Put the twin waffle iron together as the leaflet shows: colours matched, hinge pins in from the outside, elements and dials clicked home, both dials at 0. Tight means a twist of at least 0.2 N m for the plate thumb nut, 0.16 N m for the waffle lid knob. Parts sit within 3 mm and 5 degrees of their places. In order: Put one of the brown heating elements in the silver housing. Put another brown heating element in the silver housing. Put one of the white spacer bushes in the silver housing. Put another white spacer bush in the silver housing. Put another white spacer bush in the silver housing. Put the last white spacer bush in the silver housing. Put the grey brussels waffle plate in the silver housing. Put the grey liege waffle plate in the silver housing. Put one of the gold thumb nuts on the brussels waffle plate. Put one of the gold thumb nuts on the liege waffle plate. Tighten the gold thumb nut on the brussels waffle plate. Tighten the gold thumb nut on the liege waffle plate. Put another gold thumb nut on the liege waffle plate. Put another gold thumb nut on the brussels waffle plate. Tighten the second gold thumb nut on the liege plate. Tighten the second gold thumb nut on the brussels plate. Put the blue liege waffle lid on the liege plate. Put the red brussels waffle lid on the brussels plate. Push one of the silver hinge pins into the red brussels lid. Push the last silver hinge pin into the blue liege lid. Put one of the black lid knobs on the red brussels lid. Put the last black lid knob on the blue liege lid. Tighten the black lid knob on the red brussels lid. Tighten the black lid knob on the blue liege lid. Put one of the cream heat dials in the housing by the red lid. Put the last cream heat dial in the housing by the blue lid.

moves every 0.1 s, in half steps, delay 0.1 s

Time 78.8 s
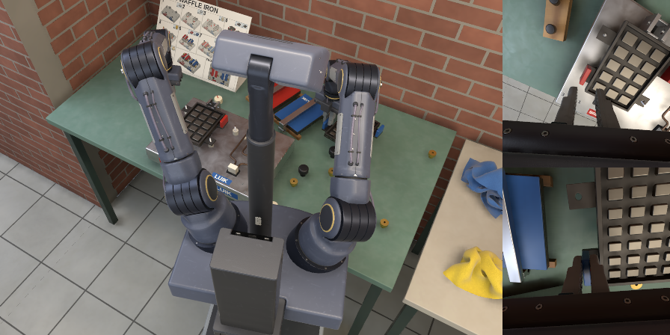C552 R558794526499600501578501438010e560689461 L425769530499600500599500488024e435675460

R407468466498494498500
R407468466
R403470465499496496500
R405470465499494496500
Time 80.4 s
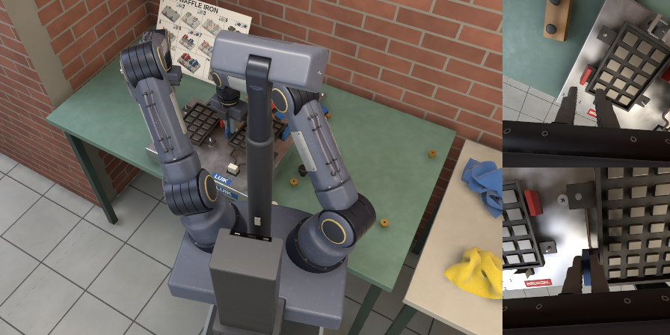C552 R474776498499600500586501450010e519685443 L425769530500600500599500488024e435675460

R468532485
R491522492
R501506496
hold
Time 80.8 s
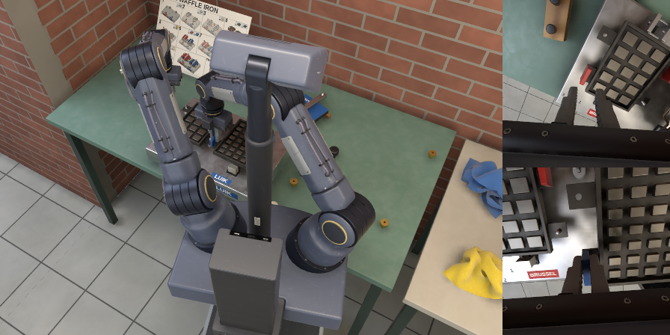C552 R467782496499600501587502451010e515687443 L425769530500600500599500488024e435675460

R503494497499500496500
R503494497499500494500
hold
hold
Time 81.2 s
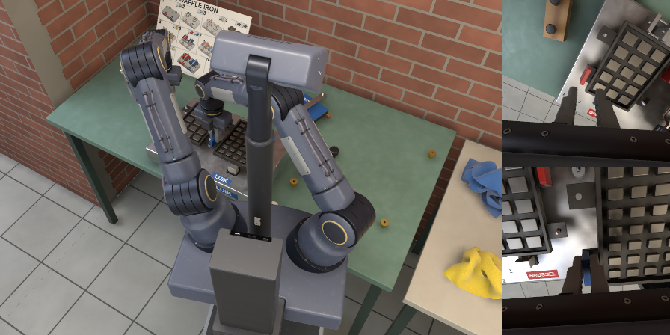C552 R467782496500600500587500451010e515688443 L425769530500600500599500488024e435675460

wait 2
R505494497
R507494497
hold
R505494497499500494500
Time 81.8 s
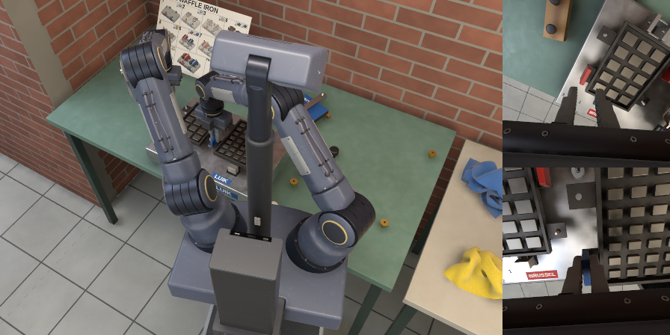C552 R467782496500600500587500451010e515688443 L425769530500600500599500488024e435675460

hold
hold
R511502515
R522508531
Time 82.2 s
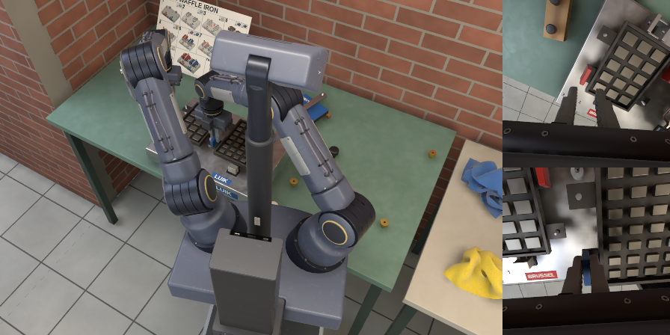C552 R468782497501600500587500451010e515689444 L425769530500600500599500488024e435675460

R527510538
R523508534499500496500
R515514515499500496500
R507518504
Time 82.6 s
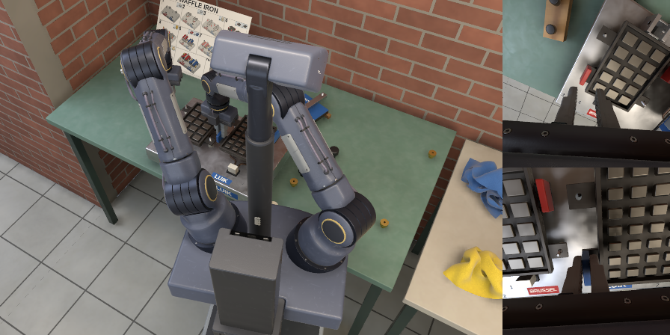C552 R472786504501600500587499451010e516692449 L425769530500600500599500488024e435675460

R503512497
R503500497
hold
hold
R503498497
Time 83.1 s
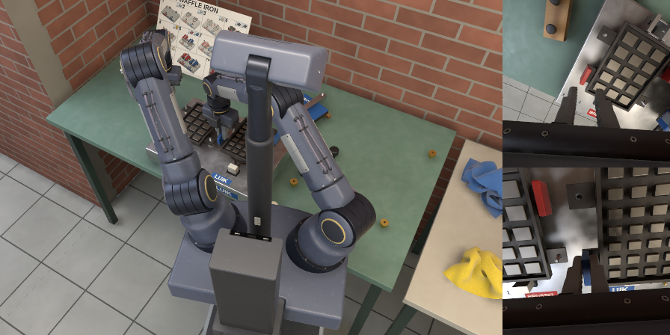C552 R472788504501600500587499451010e515693450 L425769530500600500599500488024e435675460

R503502497
R505512497
R504520499
R502524498
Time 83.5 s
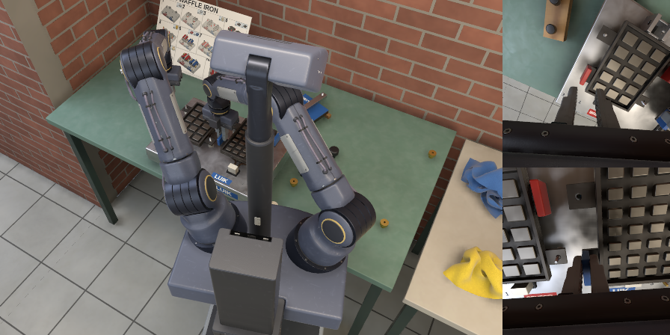C552 R472791504501600500587499451010e515695450 L425769530500600500599500488024e435675460

R503520497
R503510495
hold
hold
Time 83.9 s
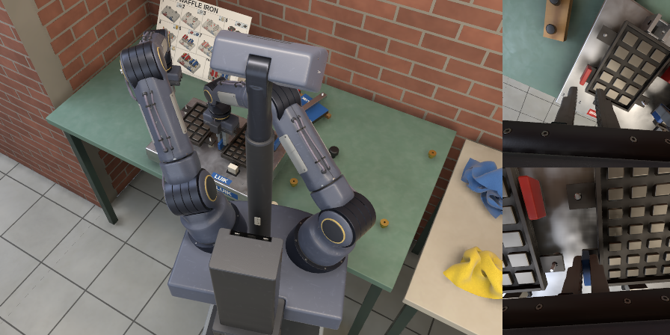C552 R472795504501600500587499451010e514696451 L425769530500600500599500488024e435675460

R502498498500500502514
hold
hold
hold
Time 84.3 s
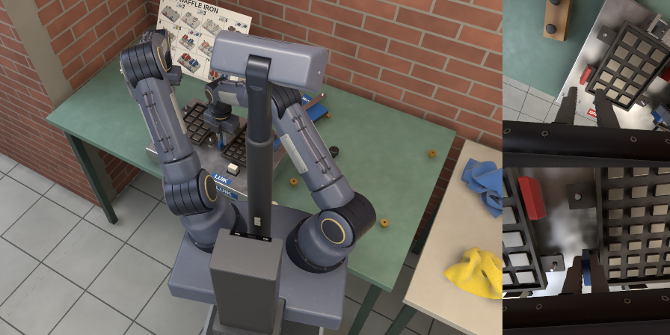C552 R472795504500600499587500451022e514696452 L425769530500600500599500488024e435675460

R503500497
hold
hold
R500456498
R505416497
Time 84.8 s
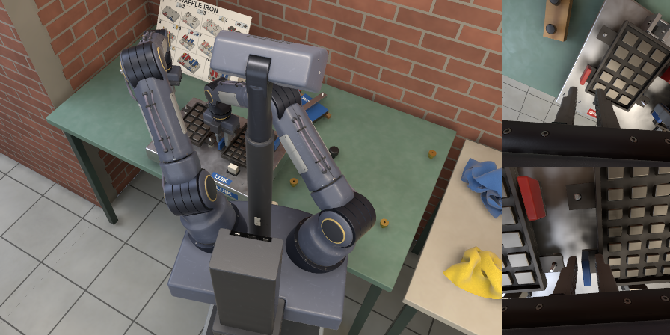C552 R472795504500600499587499451024e515695451 L425769530500600500599500488024e435675460

R527416498500506500500
R556444498500512500500 L507498495500498500524
R590476501500522500500 L529502490500496500500
R612496501500528500500 L557506482500492500500
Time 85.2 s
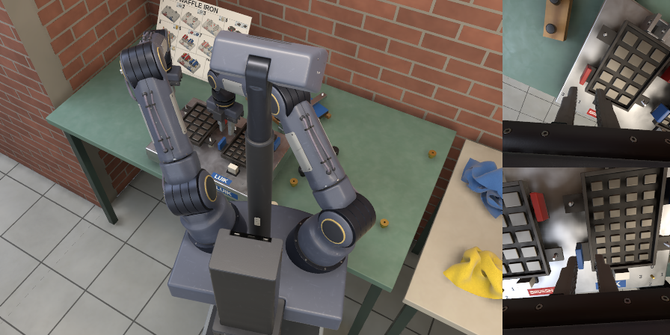C552 R480780504500600500584500445024e523685447 L426769530500600500599500489024e435675460

R624510502500530500500 L588510472500488500500
R624516502500530500500 L607514468500486498500
R622520502500528500500 L616516465500486498500
R624522502500530500524 L621516462500484500500
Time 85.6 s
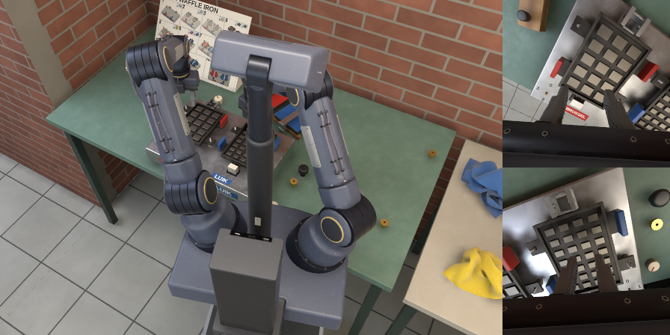C552 R506782505500600500570500428024e536679446 L446772524500600500600500498048e441672457

R627522500500530498500 L621516460500484500500
R627522500500530498500 L621516462500484500500
R620522501500530500500 L618516464500484498500
R620522501500530500500 L618516464500484498500
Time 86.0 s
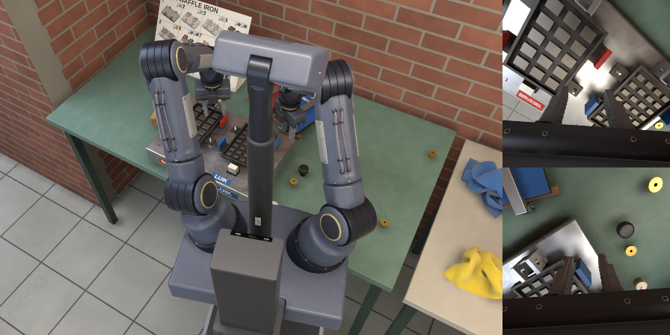C552 R533787506500600500552500415046e547678448 L471776517499600500600501510048e451671458

R625522500500530500500 L621516462500484498500
R622520502500528500500 L616516463500486500500
R622522502500530500500 L616516463500486500500
R622522502500530498500 L618516464500484498500
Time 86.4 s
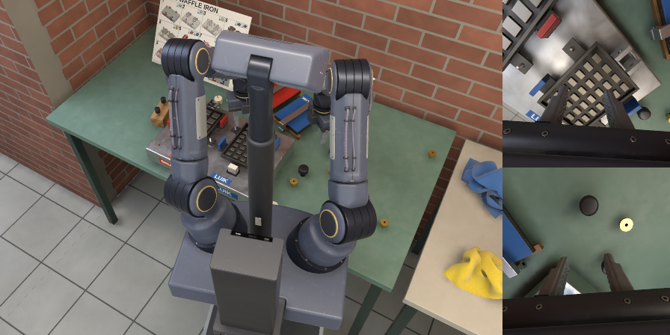C552 R559792507499600500531500405048e559680451 L497780510499600500598501521048e466672459

R620522503500528498500 L618516464500484498500
R622522504500530500500 L618516464500484498500
R622522502500530500500 L616516463500484498500
R622522502500530498500 L619518462500484498500
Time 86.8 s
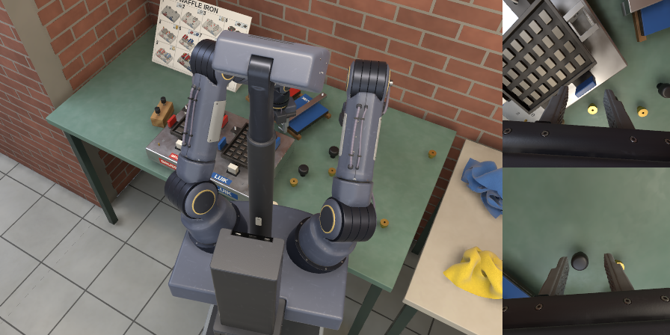C552 R586798508499600499509500400048e571685455 L523784502500600500594500533048e483675459

R620520501500530498500 L616518463500484500500
R620520501500530500500 L614522463500484500500
R624522502500530500500 L614532465500486498500
R618522503502528498500 L603546469500488498500
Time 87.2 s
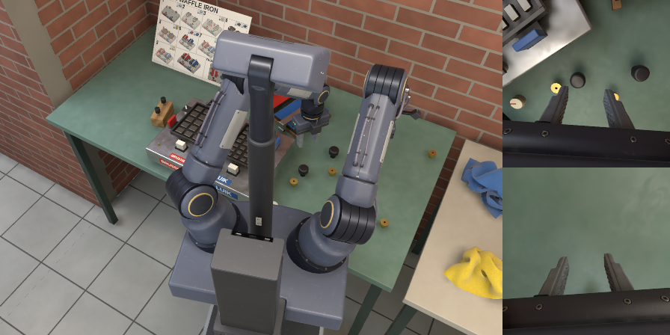C552 R613803509499600499487499401048e584694459 L548789495499600500590501544048e502683457

R618522503502530498500 L585568473500488498500
R618520503500530498500 L564584479500492498500
R618520503500528500500 L533578489500496498500
R612520501500528500500 L509562496
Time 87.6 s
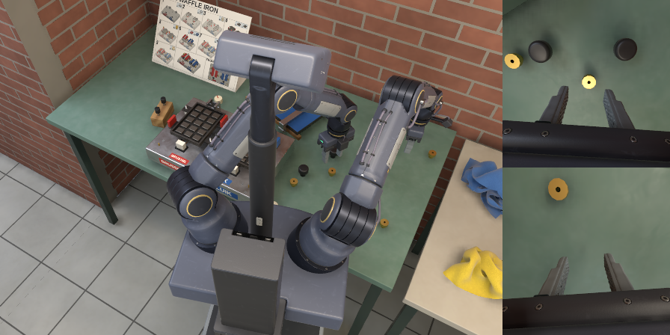C552 R639808510500600499465499406048e597708462 L566804490500600500586501551048e516697457

R588516500502522498500 L498532500
R564510499500516498500
R533502501500508498500
R508500500
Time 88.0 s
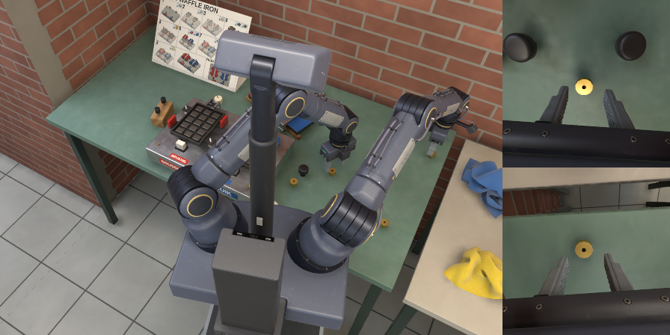C552 R657811510499600499452499412048e605720461 L566811490500600500586500551048e517699457

hold
hold
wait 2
R496496499 L496500499
R494496501
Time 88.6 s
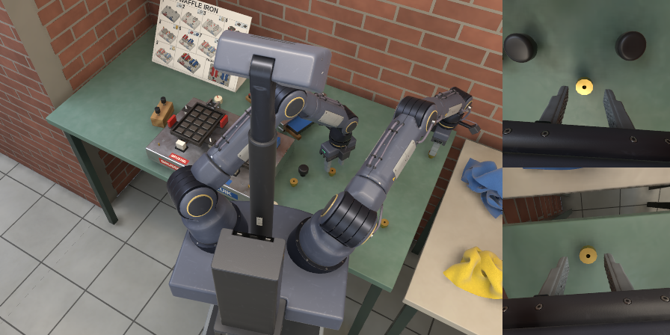C552 R657811510500600500452500413048e605720461 L566811490500600500586500551048e517699458

hold
L496498499
R497498497
hold
